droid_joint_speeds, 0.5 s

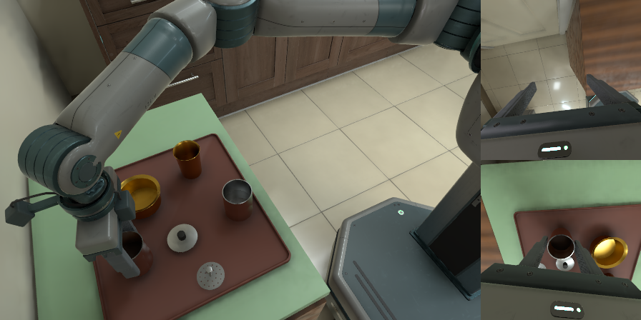R joints 99 21 -107 61 -77 82 -132, 767 -187 784, 0 0 -100, -17 -98 0, 66. L joints 101 51 -93 57 93 -98 6, 702 545 871, 0 0 -100, 0 -100 0, 128. Torso joints 517. Base. Camera 664 122 1326, -23 -59 -77, -91 41 -4

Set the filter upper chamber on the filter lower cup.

[0.07, 0.01, 0.02, 0.02, 0.03, 0.07, 0.01, 0.62, 0.00, 0.00, 0.00, 0.00, 0.00, 0.00, 0.00, 0.00, 0.001, 0.000, 0.000, 0.000]
